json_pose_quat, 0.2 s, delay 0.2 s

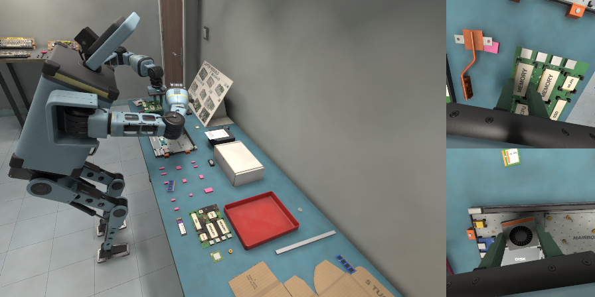R 502 31 58, 1 0 -100, 19 -98 0, 54. L 441 275 69, 0 0 -100, -100 -1 0, 23. Base. Camera 206 -1100 713, 39 72 -58, 90 -42 9
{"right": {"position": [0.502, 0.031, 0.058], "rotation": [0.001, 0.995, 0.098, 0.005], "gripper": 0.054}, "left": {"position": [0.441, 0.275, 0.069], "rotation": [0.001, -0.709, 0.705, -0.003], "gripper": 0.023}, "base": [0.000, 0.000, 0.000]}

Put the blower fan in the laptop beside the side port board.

{"right": {"position": [0.476, 0.042, 0.050], "rotation": [0.000, 1.000, 0.004, 0.004], "gripper": 0.044}, "left": {"position": [0.442, 0.275, 0.069], "rotation": [-0.002, -0.710, 0.705, 0.003], "gripper": 0.000}}
